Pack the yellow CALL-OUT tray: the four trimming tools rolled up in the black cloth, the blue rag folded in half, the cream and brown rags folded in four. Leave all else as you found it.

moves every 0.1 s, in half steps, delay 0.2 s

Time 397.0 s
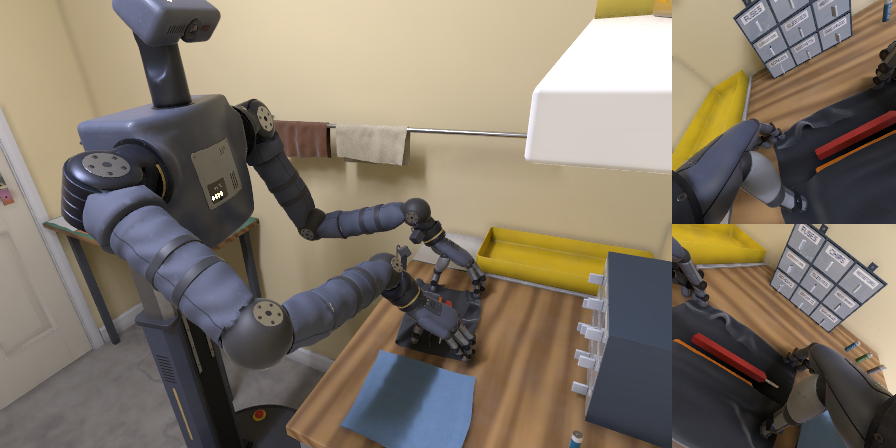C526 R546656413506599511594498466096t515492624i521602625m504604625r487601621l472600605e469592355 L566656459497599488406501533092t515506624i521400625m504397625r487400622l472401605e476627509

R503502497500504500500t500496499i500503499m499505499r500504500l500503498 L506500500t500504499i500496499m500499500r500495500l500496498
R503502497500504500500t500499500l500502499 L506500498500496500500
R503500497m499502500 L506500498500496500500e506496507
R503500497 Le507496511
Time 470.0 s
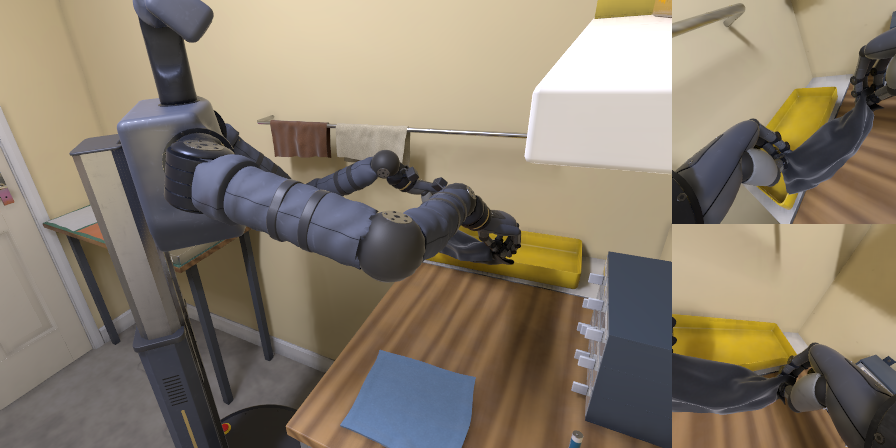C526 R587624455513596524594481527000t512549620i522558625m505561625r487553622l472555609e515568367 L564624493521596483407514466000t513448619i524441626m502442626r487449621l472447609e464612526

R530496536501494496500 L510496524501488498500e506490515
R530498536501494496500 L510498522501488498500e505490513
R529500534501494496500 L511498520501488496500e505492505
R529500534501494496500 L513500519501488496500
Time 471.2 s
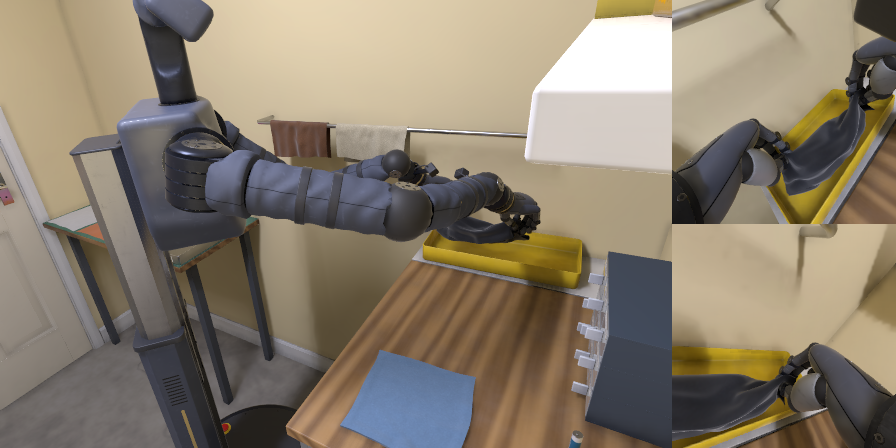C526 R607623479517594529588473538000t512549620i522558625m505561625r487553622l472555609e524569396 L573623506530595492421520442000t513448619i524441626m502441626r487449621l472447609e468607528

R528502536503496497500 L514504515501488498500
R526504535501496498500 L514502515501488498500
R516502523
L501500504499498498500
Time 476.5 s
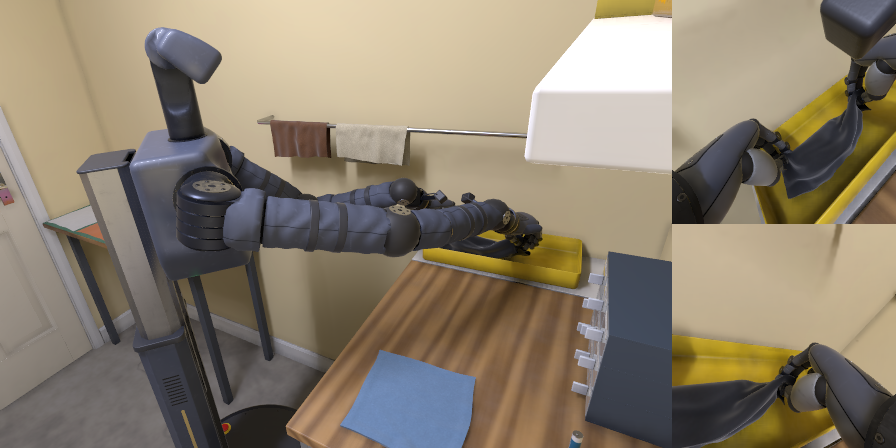C526 R615642489518593531586470542000t512549620i522558625m505561625r487553622l472555609e523589416 L577642511533594496428522434000t513448619i524441626m502441626r487449621l472447609e470623527

hold
hold
hold
hold
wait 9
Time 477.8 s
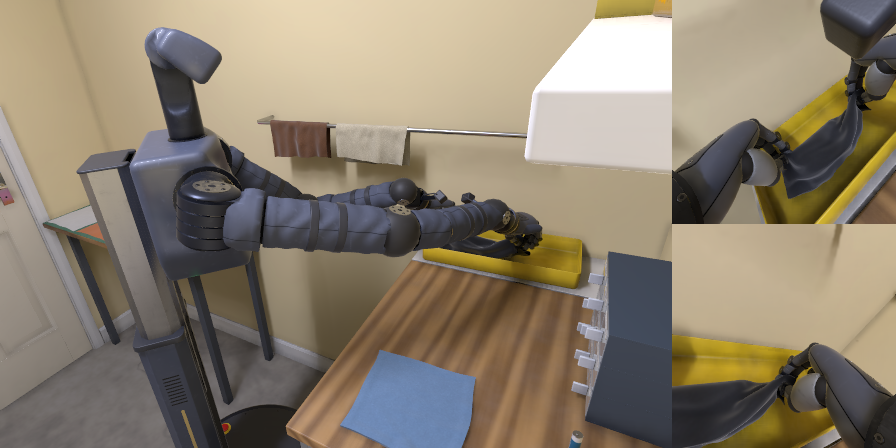C526 R615642489518593531586470542000t512549620i522558625m505561625r487553622l472555609e523589416 L577642511533594496428522434000t513448619i524441626m502441626r487449621l472447609e470623527

hold
hold
hold
hold
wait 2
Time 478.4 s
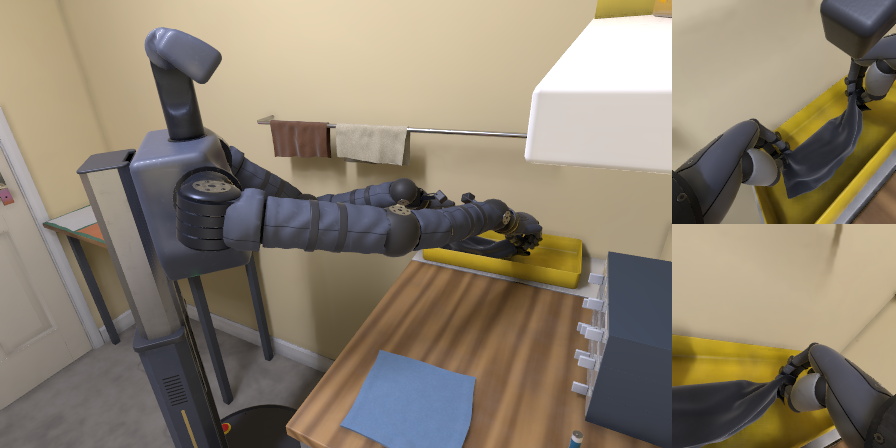C526 R615642489518593531586470542000t512549620i522558625m505561625r487553622l472555609e523589416 L577642511533594496428522434000t513448619i524441626m502441626r487449621l472447609e470623527

hold
hold
hold
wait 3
R499504498 L500504500
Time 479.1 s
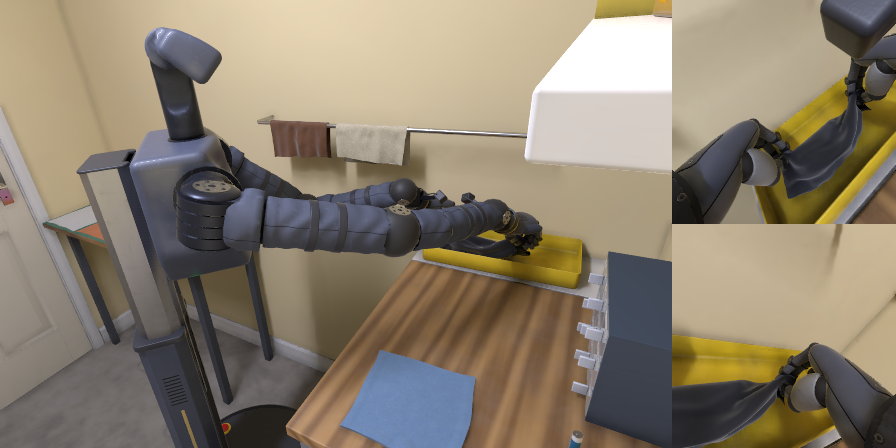C526 R615642489518593531586470542000t512549620i522558625m505561625r487553622l472555609e523589416 L577642511533594496428522434000t513448619i524441626m502441626r487449621l472447609e470623527

R499508498 L499510498
R499512498 L497512497
R499510498 L497512497
R499510498 L498512499
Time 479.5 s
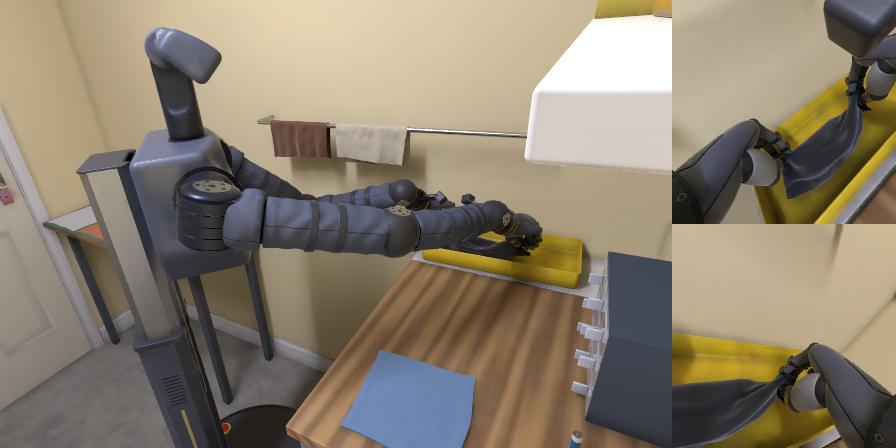C526 R615643488518593531586470542000t512549620i522558625m505561625r487553622l472555609e523589416 L577643511533594496428522434000t513448619i524441626m502441626r487449621l472447609e470623527

R499510498 L497512497
R499512496 L497512497499500502500
R499512496498498501500 L497512497498500507500
R498510494496498501500 L497512497498502507500
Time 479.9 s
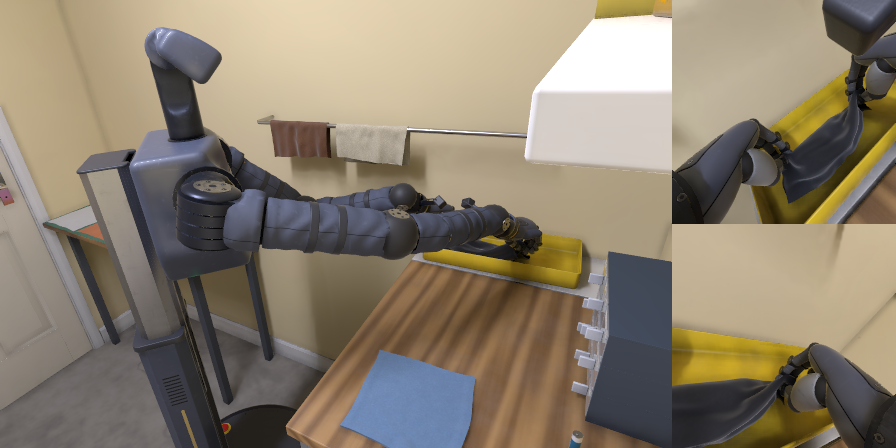C526 R615645488518593531586470542000t512549620i522558625m505561625r487553622l472555609e523591417 L576645510533594496428522434000t513448619i524441626m502441626r487449621l472447609e469624526

R498510494 L498510494497502505500
R500510494498500501500 L497512495498500507500
R500512494498500501500 L496512493498500507500
R498512494496500501500 L494512491498502507500
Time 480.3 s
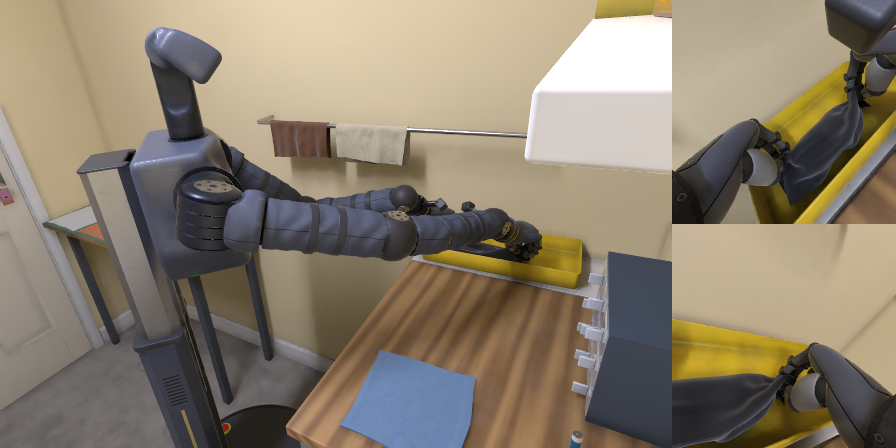C526 R614648487517594530585471543000t512549620i522558625m505561625r487553622l472555609e522592417 L576648509529596494427518434000t513448619i524441626m502441626r487449621l472447609e470624526

R498512492 L494512491498502507500e502494508
R498510492498500501500 L494512493497502505500e505490513
R498510492498500501500 L495510495497502505500e504492509
Le503496503
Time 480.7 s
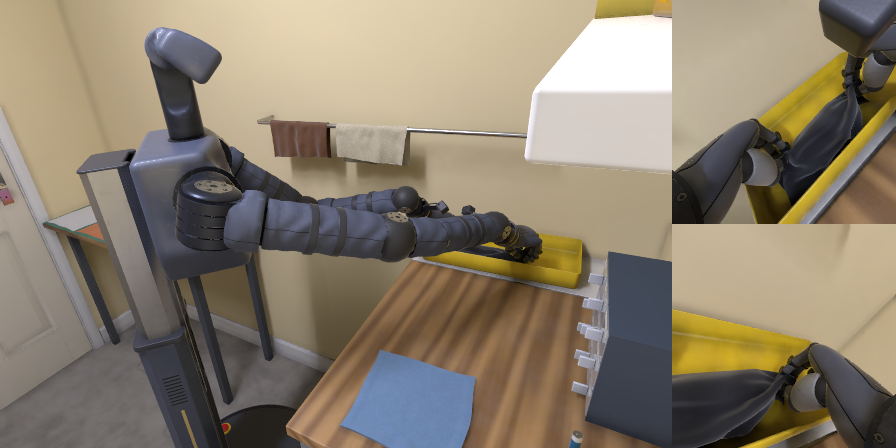C526 R614650485517595528586472544000t512549620i522558625m505561625r487553622l472555609e522593418 L574651507523597492426513434000t513448619i524441626m502441626r487449621l472447609e470623525

L498502499
R499500498
hold
hold
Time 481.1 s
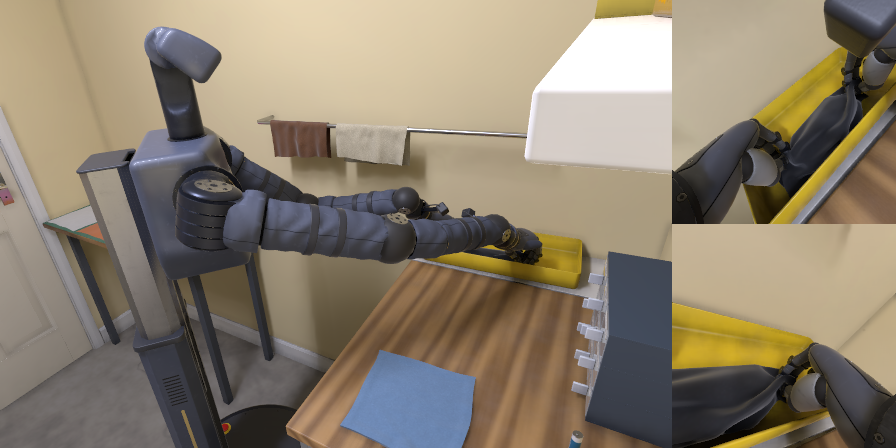C526 R614652484516595527586473544000t512549620i522558625m505561625r487553622l472555609e522593417 L574652507521597491425510435000t513448619i524441626m502441626r487449621l472447609e471622526

R500500500 L499500502
R502500499 L495500505
R502500499 L494500508
L494500508
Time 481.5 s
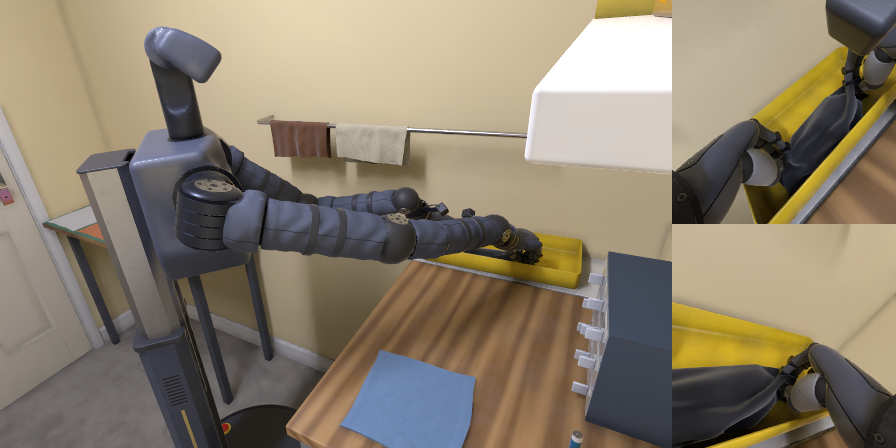C526 R614652484516595527586473544000t512549620i522558625m505561625r487553622l472555609e522593417 L573652507521597491425510435000t513448619i524441626m502441626r487449621l472447609e470622527

R502498499t507519490i498483493m500489496r500501500l500501500 Lt505484492i496519493m502511495r500498500l500499500
Rt504501500i499493498m500494498r500504500l500504500 L501500502t503503501i497508497m502504497r500494500l500495500
R504500501t504488504i499500500m500498500r500506500l500506500 L503498503t502516505i497501499m502500499r500492500l500494500
R505500503t504484504i499503500m500501500r500507500l500507500 L503498503t503518505i498500499r500493500l500493500
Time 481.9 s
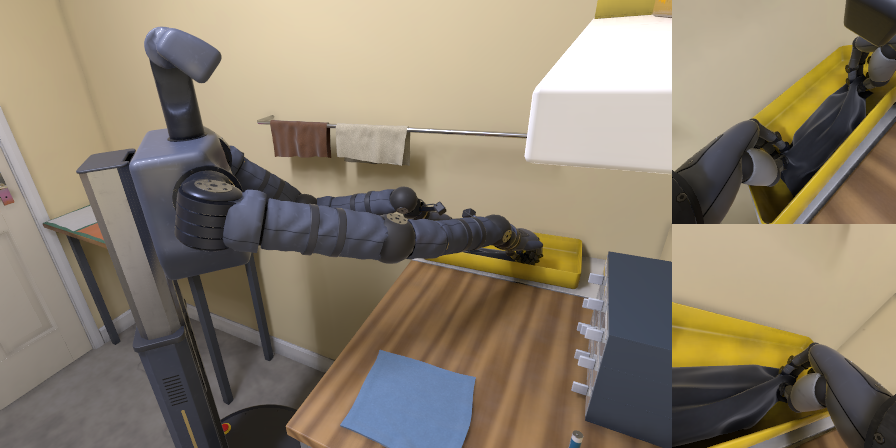C526 R614652484516595527586473544000t512548620i522558625m504560626r487553622l472555609e521593418 L572653508521597491425510435000t513448619i523441626m502441626r487449621l472447609e469623528

Rt504485503i499504500m500502500r500505500 Lt503519504i498498499m501498499r500495500l500494500
R502498501t501491501r500504500l500503500 L502498501t501510501i499497499r500497500l501495500
Rt500496500i500503500m500503500r500503500l500503500 L502498501i500495500m500496500r500496500l501495500
R502498501t499498500i500503500m500504500r500504500l500504500 L502498501t499502500i500494500m500495500r500496500l500496500
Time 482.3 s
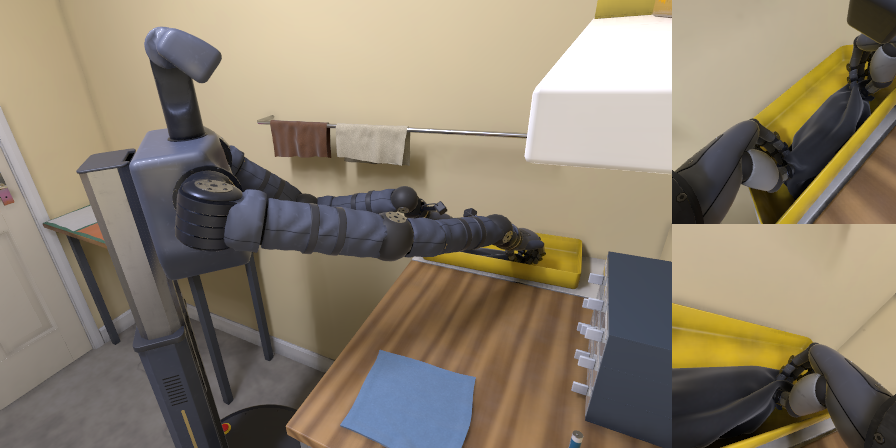C526 R615652484516595527586473544012t515533624i521560625m504560626r487560622l472562609e521593420 L573653509521597491425510435010t515465624i521441625m504441625r487440621l472439609e470623528

R502498501i500503500l500504500 L502500501i500494500m500495500r500496500l500496500
R503498503t500498500i500504500m500503500r500504500l500504500 L503500503t500503500i500496500m500495500r500496500l500496500
Rt500497500m500503500r500503500l500503500 Lt500503500m500497500r500497500
R501500502 L501498502m500499500r500498500l500498500
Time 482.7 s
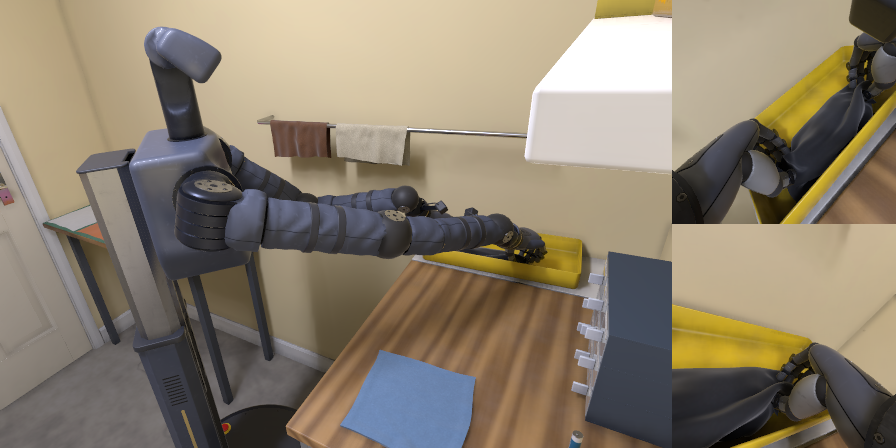C526 R616651485516595527586473544020t515529625i521564625m504564626r487565622l472567609e521593422 L573652509521597491425510435021t515471625i520434625m504435625r487436621l472433609e470622528

L501500502
R500496500 L500498500
R502488499 L500490500
R501480498 L500482500
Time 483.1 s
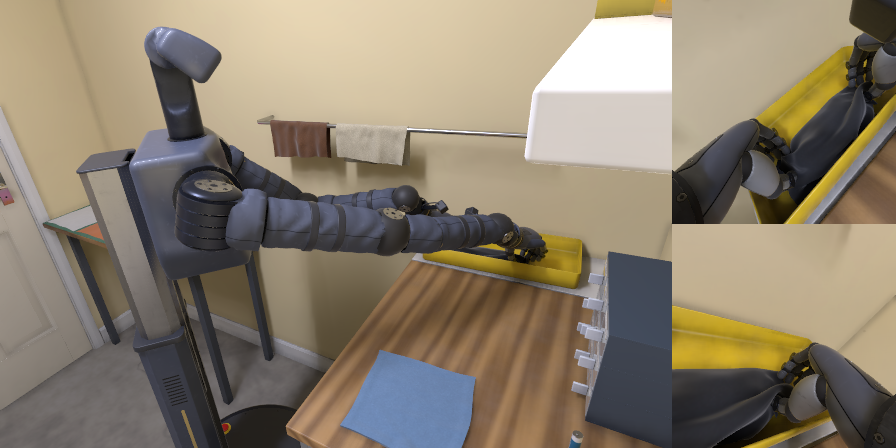C526 R616651485516595527586473544026t515527625i521567625m504567626r487568622l472569609e520593424 L574652510521597491425510435026t515473624i521432625m504432625r487433621l473430609e470622528

R498478499 L500478500
R498478499 L499476498
R498476499 L499476498
R497476497 L500478500
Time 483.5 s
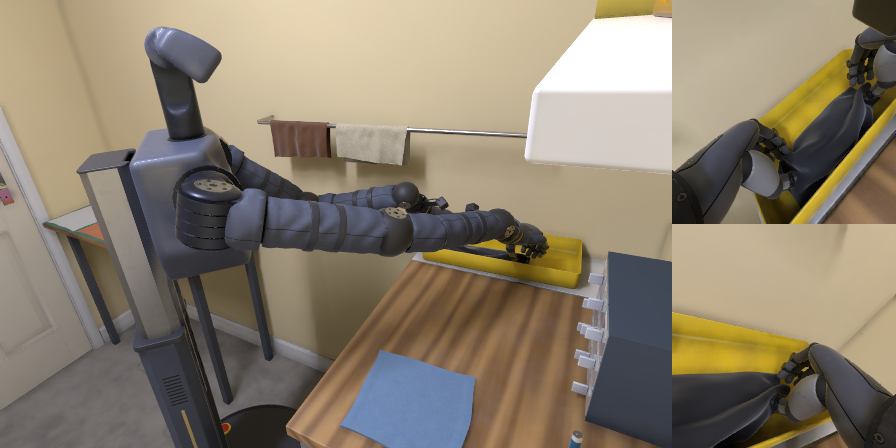C526 R616648485516595527586473544026t515526625i521567625m504567626r487568622l472569609e522591421 L574649510521597491425510435026t515473624i521432625m504433625r487432621l473430609e471621528

R498478499 L500476500
R499478498 L500478500
L500486500
hold
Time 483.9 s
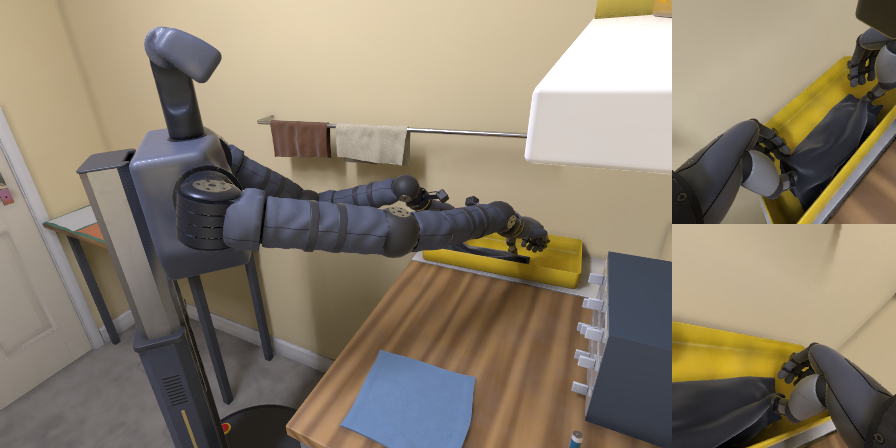C526 R616643484516595527586473544026t515526625i521567625m504567626r487568622l472569609e523589416 L574644510521597491425510435026t515473624i521432625m504433625r487432621l473430609e472620528

R500500500
hold
R498498501 L498500501
R494496502 L490492503
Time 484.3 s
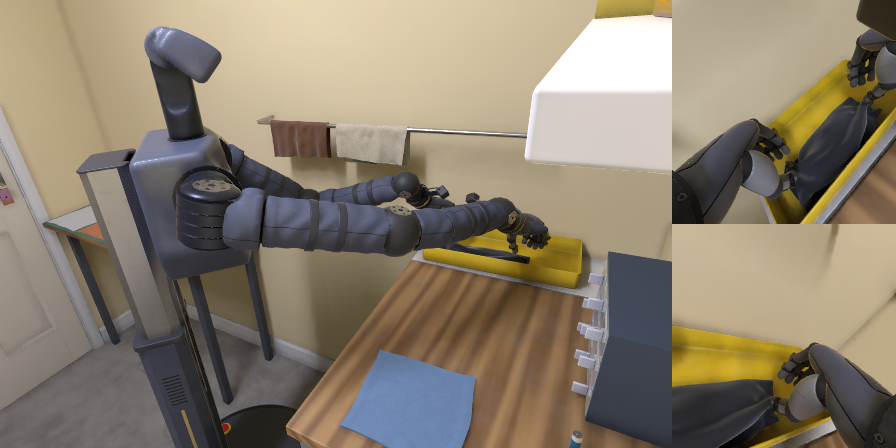C526 R616641484516595527586473544026t515526625i521567625m504567626r487568622l472569609e523588415 L574642510521597491425510435026t515473624i521432625m504433625r487432621l473430609e473619528

R490494503 L481484505
R486494504e506488482 L475480507
R485496506 L475482509
R485496506498500501500 L477486508
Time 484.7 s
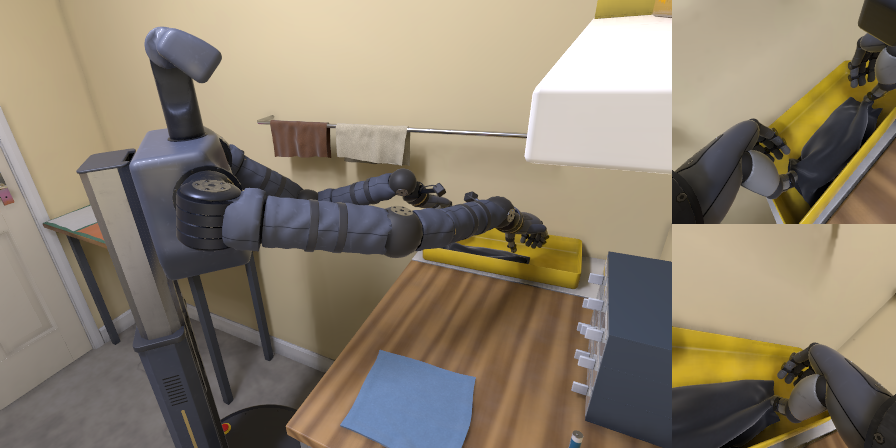C526 R615641485516595527586473544026t515526625i521567625m504567626r487568622l472569609e524587413 L571640510521597491425510435026t515473624i521432625m504433625r487432621l473430609e472620530

R484500508497500503500t500501500i500499500m500499500r500499500l500499500 L475488507t500499500i500499500l500501500e490504519
R482500511495500503500 L474492505i500501500m500501500
R478500512493502506500t500502500r500498500l500498500 L474494505501502498500i500503500m500502500r500502500l500502500
R476500512491504506500t500506498i500498499m500498499 L472496505501504498500t500496499i500501500m500501500
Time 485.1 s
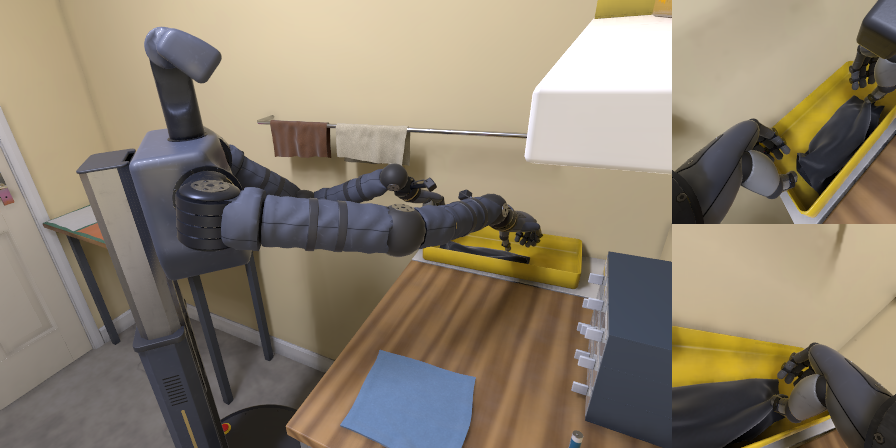C526 R611640486515596525586475544025t515527625i521566625m504567626r487567622l472569609e524585411 L566637512522597491425511435026t515473625i521432625m504433625r487432621l472431609e469622533

R474502513491502506500t500503500i500498500m500497500r500498500l500498500 L472496505501506496500t500498500i501502500m500502500r500503500l500502500
R473504515491502506500t500504499i500498500m500499500 L472498505501506496500t500497499i501500500m500501500
R470506518491502506500t500500501m500498500r500498500l500498500 L472498503501506496500t500494499i500503500m500502500r500502500l500502500
R468506519491502506500t500502500 L472498503501506496500t500501500i500499500m500499500e478506528
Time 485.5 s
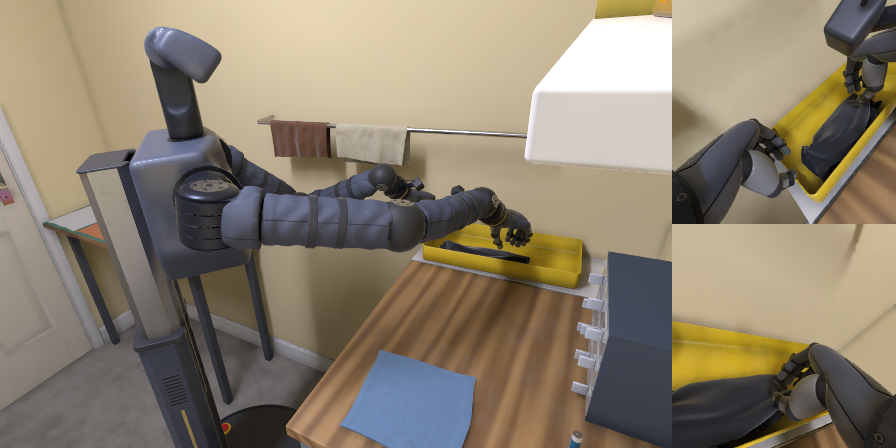C526 R606641489511598519588481544019t515531624i521564625m504564625r487565622l472567609e525583411 L560636513524597491423513437021t515470624i521434625m504435625r487435621l472433609e465625537

R468506519491502506500t501506498i500497499m500497499r500498500l500498500 L471498501501506496500t500498500i500501500m500501500r500502500l500502500e479504530
R466506519493502506500t500501500i501500500m500499500 L470498504501504496500t500501501i500502500m500503500l500502500e477508524
R462508522493502506500t500504499i500498500m500499500r500498500l500498500 L469500502501504496500t500499500i500501500m500501500r500502500l500503500
R460510523491504506500t499496501i500502501m500501501r500498500e501490518 L469498500501506496500t500494498i500503499m500502499
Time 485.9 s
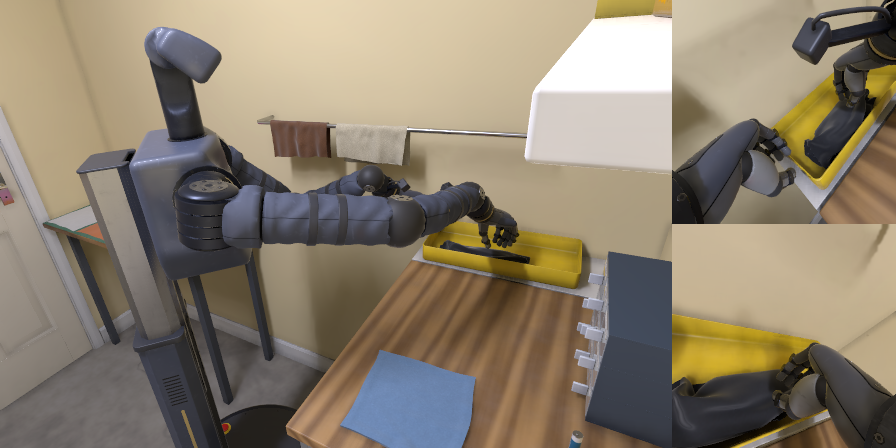C526 R599642493507599513589488543012t516535623i521562625m504562625r487563622l472565609e525582413 L554636513527596491421517441018t515468624i521435625m504435625r487437621l472435609e459627542

R460512523491502506500t500503500i500498500m500499500e498490517 L471500499501506498500t500501500i500499500m500501500r500501500
R475520515t500498501i500498500m500498500 L482500503501504498500t500497499i500502500
R493526504499500502500t500502499 L494500502t501493498i500504499m500502499
R499526498t500498500 Lt501488497i499506499m500503499
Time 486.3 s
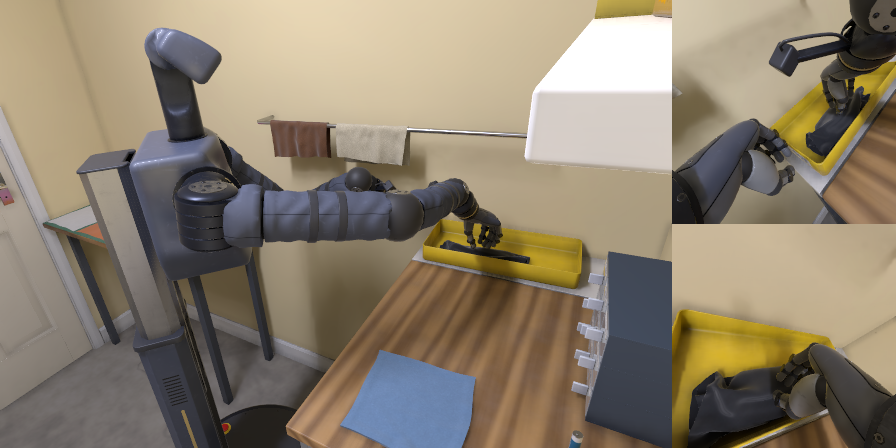C526 R590645497503600507590494542012t515535624i521562625m504562625r487561622l472563609e525580416 L548635513530595491419520444014t515466623i521437625m504438625r487439621l472437609e454629546

R501520498 Lt500503502i500500501m500501501
R500514500r500498500l500497500 Lt499505502i500498501m500499501
R499508502t500505499i500497499m500498499r500495500l500494500 Lt500499500i500502500m500502500
Rt501510497i500495498m500497499 Lt500504501i500500501m500501500
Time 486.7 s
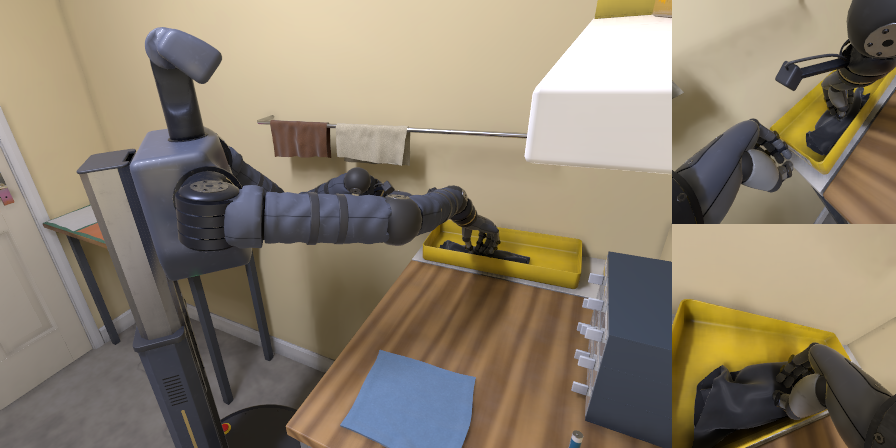C526 R590650497502600507591495542012t515534624i521560625m504560625r487561622l472563609e524583417 L548636513530595491419520445006t516461623i521440625m504440625r487439621l472437609e453630547

Rt501512496i500494498m500497499
R501502498 Li500499500m500499500
Rt500503499r500499500 Lm500499500
Rt500500501i500499500l500499500
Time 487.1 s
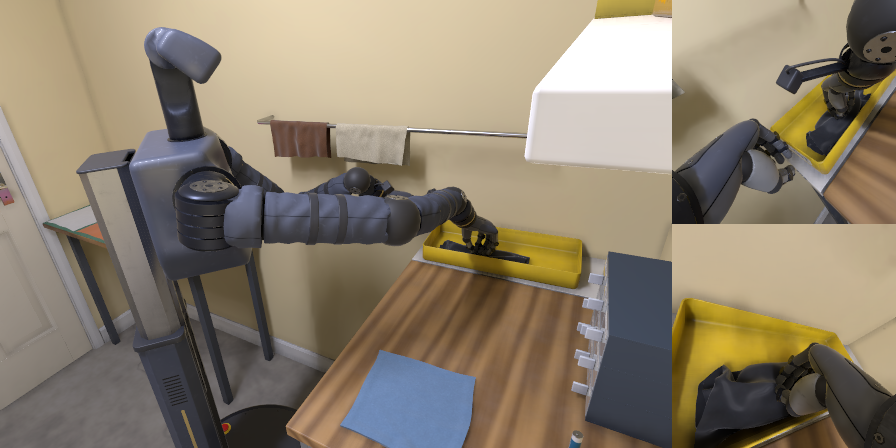C526 R590651497502600507591495542000t516544621i521555623m504557624r488556622l472557609e524584418 L547636513530595491419520445010t515465624i521440626m504440625r487439621l472437609e453630547

Rt500498502i500500501r500499500
R500502500t500496502i500501501m500501501r500499500
Rm500500501r500498500l500498500
Rt500496501r500498500
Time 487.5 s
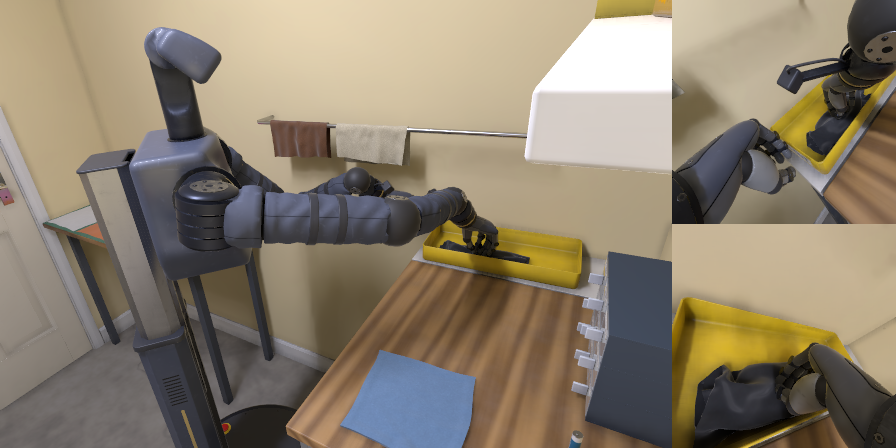C526 R590651497502600507591495542000t516543622i521556624m504557624r488555622l472557609e524584418 L547635513530595491419520445012t515466624i521440625m504440625r487439621l472437609e453630547

hold
Rt499497501i500501501
Rt499497501m500501501
R498504501i500502500l500501500
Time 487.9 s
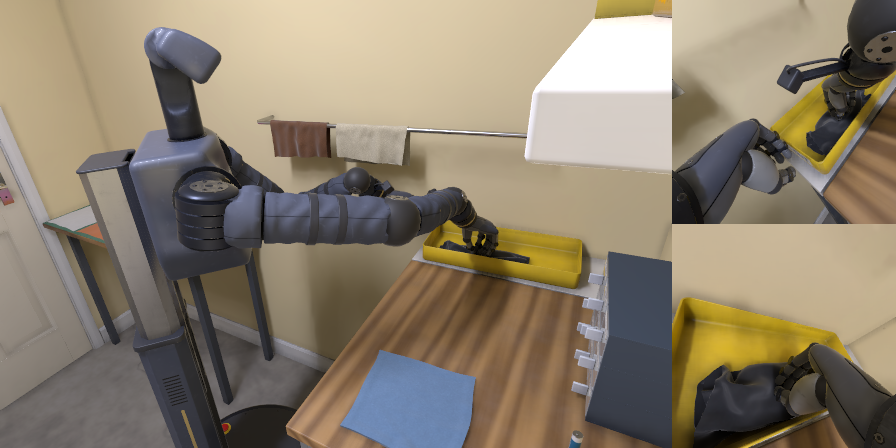C526 R590651497503600507591495542001t516540623i521556624m504556624r487553622l472555609e524584418 L547635513530595491419520445012t515466624i521440625m504440625r487439621l472437609e453630547

Rt500496501i500503500m500503501r500504500l500504500
R499504502t500494501i500505501m500505501r500508500l500507500
R502504506500500500500t500494501i500505501m500506501r500509500l500507500 L500500500
R504504509t500493501i500504501l500506500
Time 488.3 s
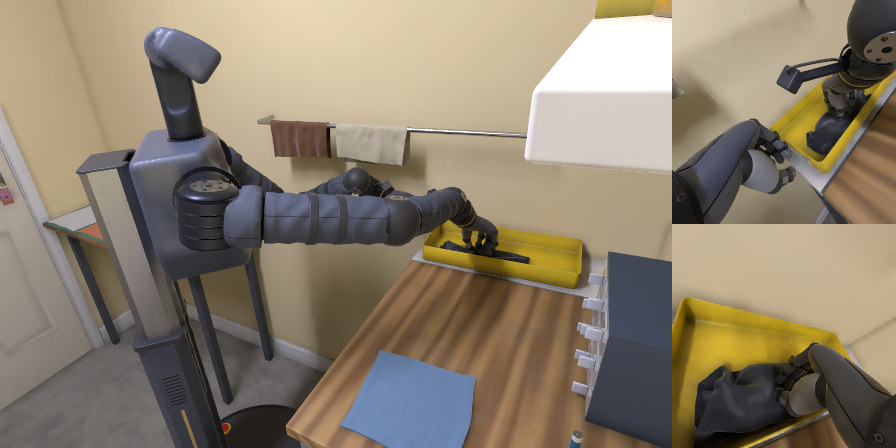C526 R590651497503600507591495542005t515538623i521558625m504557624r488555622l472557609e524584418 L547635513530595491419520445012t515466624i521440625m504440625r487439621l472437609e453630547

R505504513t500493501i500504500m500505501
R505504513500498500500t500493501
R505504511t500493501i500504501m499503501
R505504511
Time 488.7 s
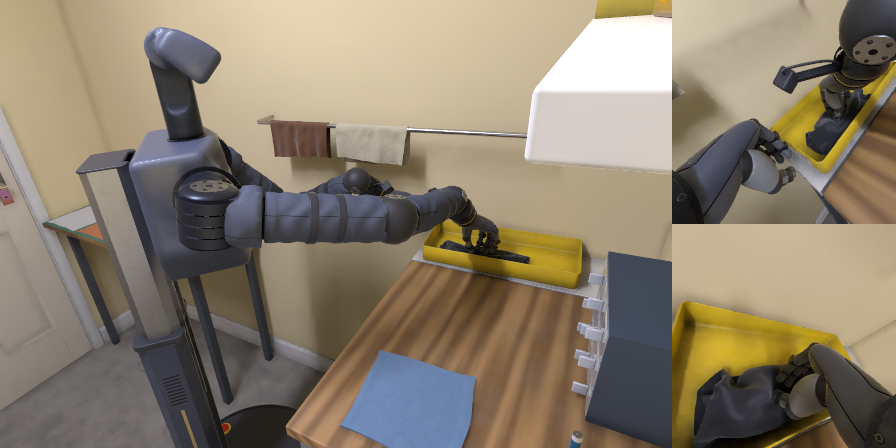C526 R591650499503600507590494542012t515534624i521561625m504562625r487563622l472564609e523584420 L547635513530595491419520445012t515466624i521440625m504440625r487439621l472437609e453630547

R505506513501500498500t501502500i500499500m500501500r500495500l500495500
R505506513t501509498i500496498m500498499
R505506513500498500500t502514497i500493498m501496499
R507506513t501511497
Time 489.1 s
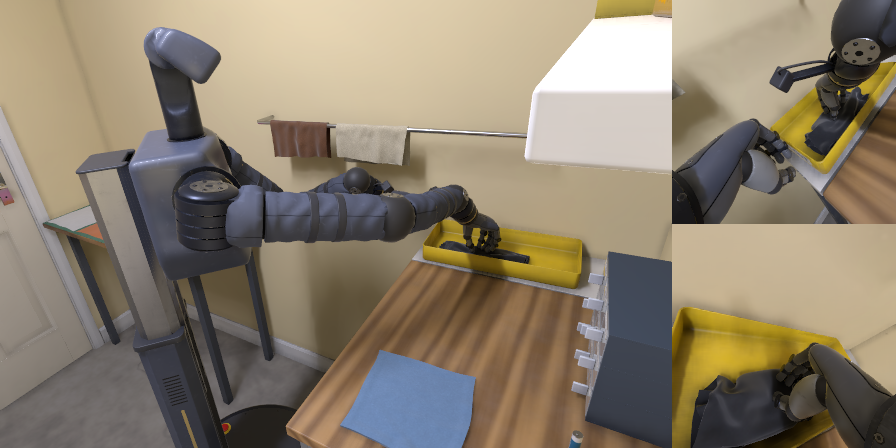C526 R592650502504600508590493543014t515533623i521562625m504563625r487560622l472562609e523585424 L547635513530595491419520445012t515466624i521440625m504440625r487439621l472437609e453630547

R507504513
R505502513501498498500t500501500r500498500l500499500
R505502511t500497501i500501500
R505502513t499495502i500502501l500498500
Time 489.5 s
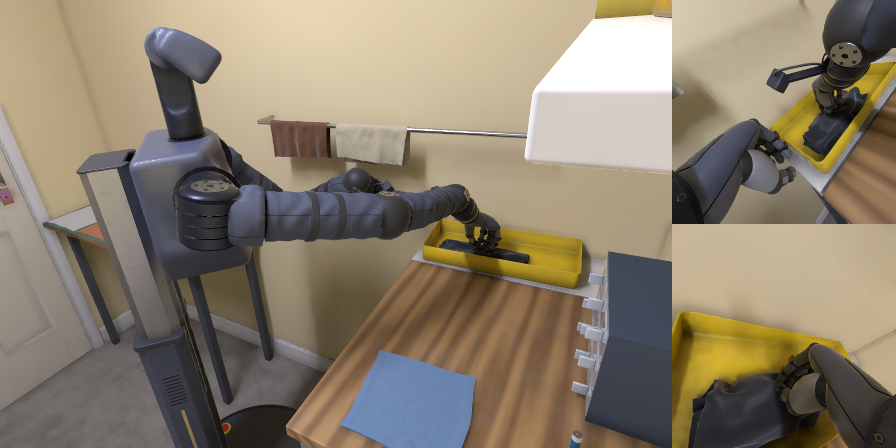C526 R594651504504600507590493544000t516545621i521557624m505558624r487558622l472560609e521586428 L547635513530595491419520445012t515466624i521440625m504440625r487439621l472437609e453630547

R505502513t499495502
R505504511t499495502i500502501m499501501
R505504511t500495502r500499500
R504504509500498500500
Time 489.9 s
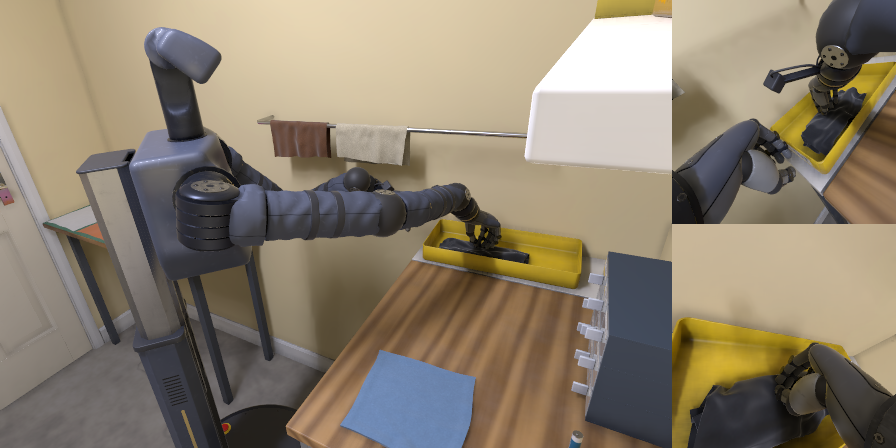C526 R595651507504600508589492544002t515542622i521557624m505559624r488556622l472558609e519587433 L547635513530595491419520444012t515466624i521440625m504440625r487439621l472437609e453630547

Rl500499500
Rt500496501
hold
hold
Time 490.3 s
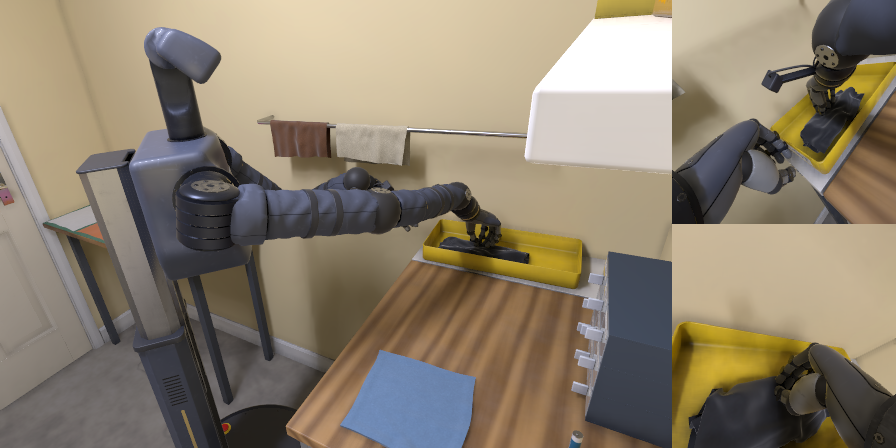C526 R596651508504600508589492545003t515540623i521558624m504559624r488555622l472557609e518587437 L547635513530595491419520444012t515466624i521440625m504440625r487439621l472437609e453630547

Ri500502501
Li500499500l500499500
R500500500t500495502i500502501m500501501r500501500l500501500 L495500497
R500498500t500494502r500503500l500504500 L489498490t500501500m500499500r500499500
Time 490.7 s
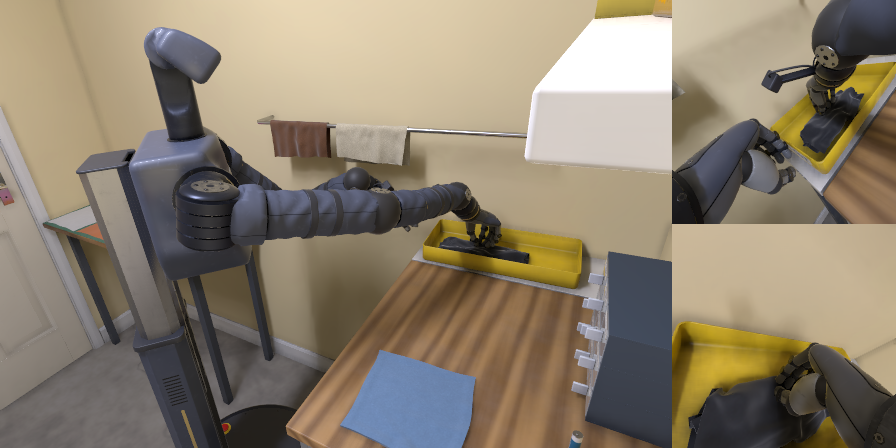C526 R596651508505600508589492545004t515540623i521558625m504559624r488555622l472557609e518587437 L547635513530595491419520445012t515467624i521440625m504440625r487439621l472437609e453630547

R499490498t500489501i500506500m500506500r500509500l500509500 L484498486502502499500
R499480498t500495501i500501500m500501500r500505500l500505500 L484498486t500501500i500499500m500499500l500499500
R500472500t500492500i500505500m500506500r500508500l500508500 L484498486502502501500t500501500
R500468500 L484500486t500501500m500499500r500499500
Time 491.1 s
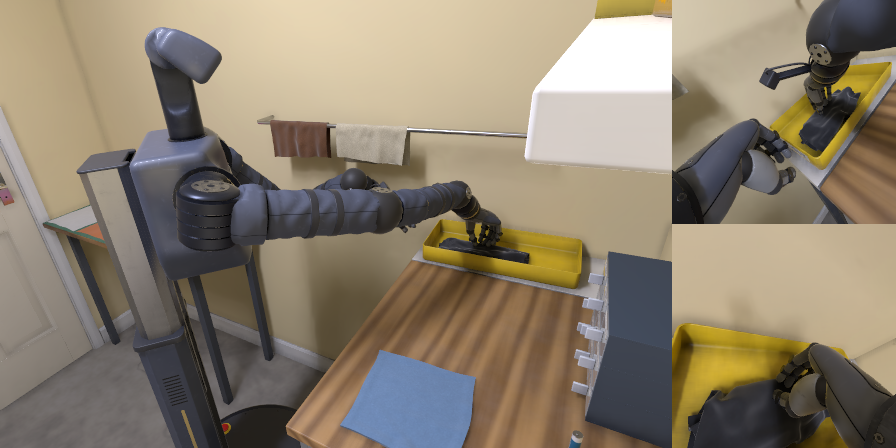C526 R596649508504600508589492545015t515533624i521562625m504562625r487561622l472563609e518587436 L545635511530595491419521445013t515467624i521439625m504439625r487438621l472436609e452630546

R497466490501500498500t500496500 L482498486502502499500
R491464480503500497500t500499500e523472438 L482498486502502499500t500501500i500499500m500499500l500499500
R481462458508500498500i500501500e530466408 L484498486
R467460438508498498500 L483498484502502499500t500501500m500499500r500499500
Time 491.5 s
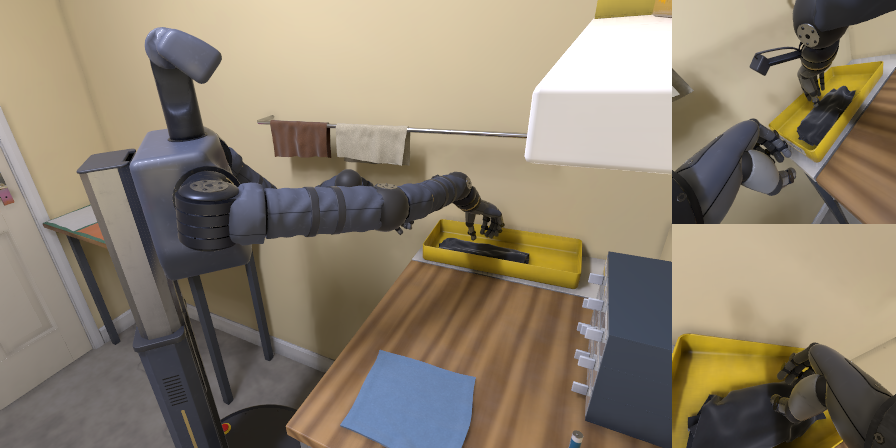C526 R595642507506599509589491545024t515527624i521566625m504567625r487567622l472569609e521583431 L541635509530595492418521447015t515468624i521438625m504438625r487437621l472436609e451631546

R462466427508498498500 L483498484502504501500
R460472428506498500500 L484498486t500501500i500499500m500499500l501499500
R460478434504498501500 L484498486500502500500
R462482442 L482498488502502499500t500501500m500499500r500499500l500499500
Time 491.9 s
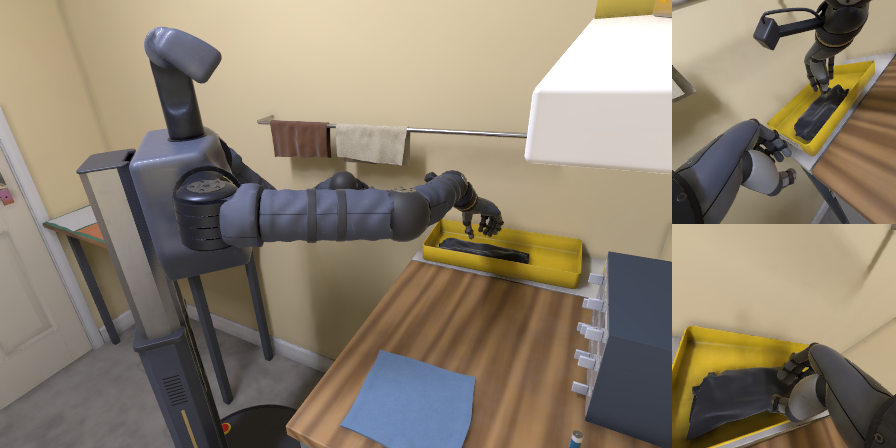C526 R589634494508599514588486545024t515527624i521566625m504567625r487567622l472569609e526576408 L537634505529595493417522448017t515469624i521437625m504437625r487436621l472435609e450632545

R463484444501498502500e489484426 L482498488
R460486442e488484429 L484498486502502499500t500501500i500499500l500499500e500502500
R458488441501498502500e484488430 L484498486
R456490443e480492431 L484498488502502501500i500499500m500499500r500499500l500499500
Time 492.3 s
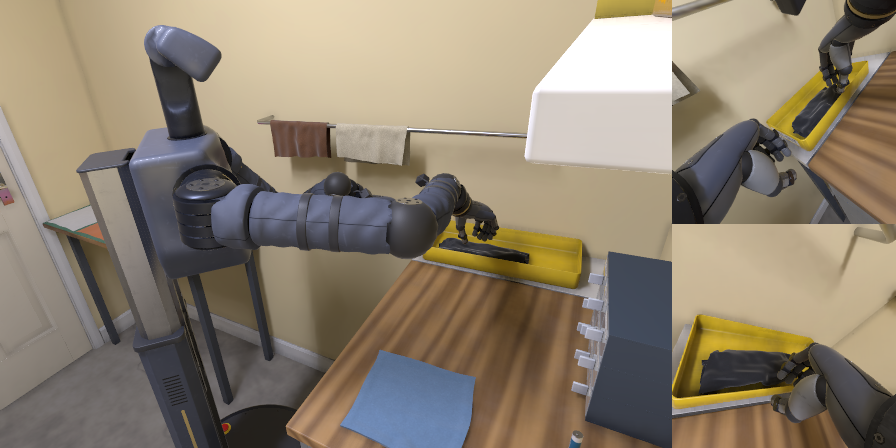C526 R580630481508598516588486546024t515527624i521566625m504567625r487567622l472569609e525574389 L534634502529595494417522450019t515470624i521436625m504436625r487435621l472434609e449633544

R455486446e476492432 L484498486
R452490444501498502500e472496433 L482498486502502499500t500501500i500499500m500499500l500499500
R450490445e471494435 L482498486502502499500e497504497
R449492445501498502500e466496434 L482500486i500499500m500499500r500499500l500499500
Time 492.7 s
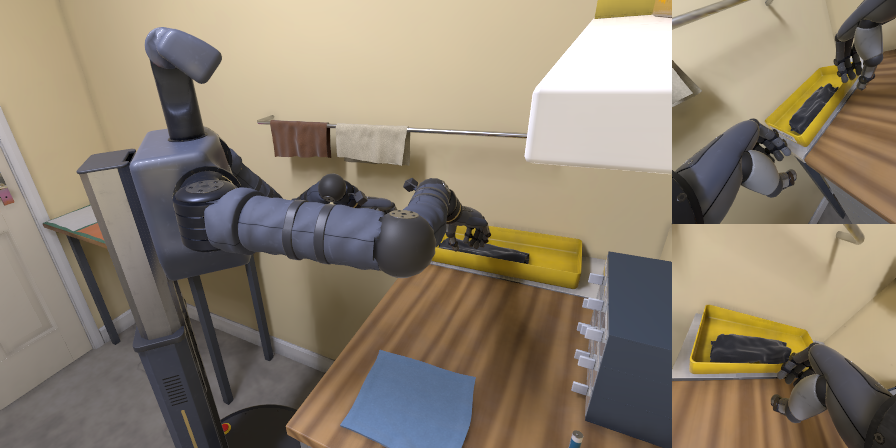C526 R571628468507598517588486546024t515527624i521566625m504567625r487567622l472569609e521572374 L530634499529595494416523451021t515471624i521435625m504435625r487435621l472433609e450634543

R447496446501498502500e462498435 L484498486501502502500
R447494446e461492438 L486496487500504500500t500501500i500499500m500499500l500499500
R442498445501500502500e455498437 L482498486502504499500
R443498447501498502500e453498440 L482498486
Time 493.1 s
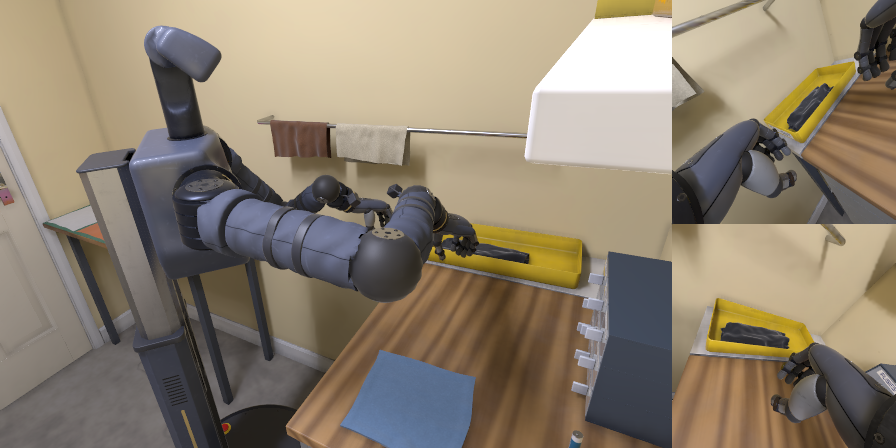C526 R559626456506598518587486547024t515527624i521566625m504567625r487567622l472569609e513571360 L527633496529596495415523453022t515472624i521434625m504434625r487434621l472432609e449634543

R459496463 L489498490
R483500484
L500498500
R503502503
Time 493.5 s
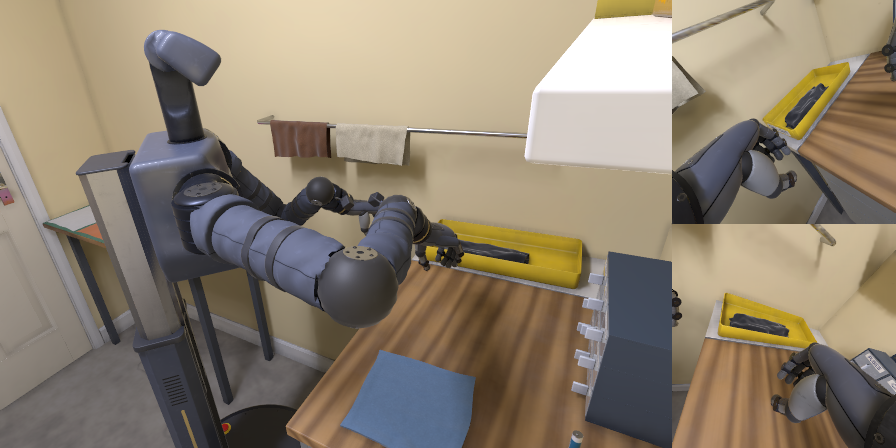C526 R549626446506598519587486548024t515527624i521566625m504567625r487567622l472569609e504570348 L523633493529596495414524454024t514472624i521434625m504434625r487434621l472431609e449636541

hold
L500500500
hold
hold
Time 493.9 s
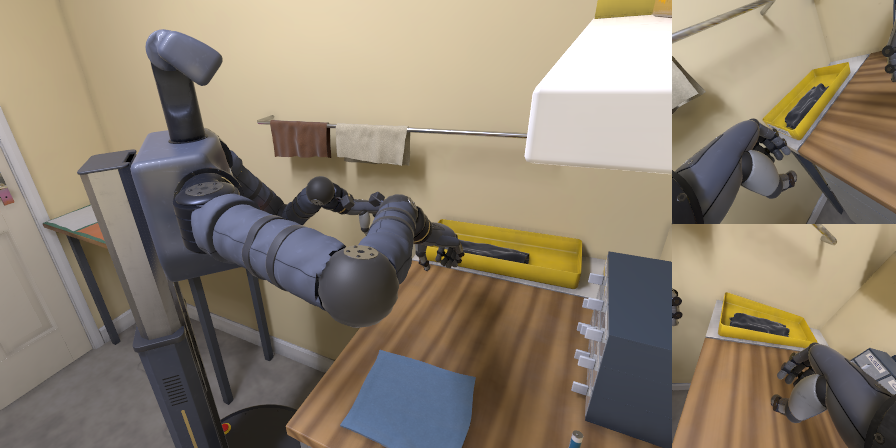C526 R549626446505598518587486548024t515527624i521566625m504567625r487567622l472569609e504570348 L524633494529596495414524454024t514472624i521434625m504434625r487434621l472431609e449636541

R500500500
hold
hold
hold
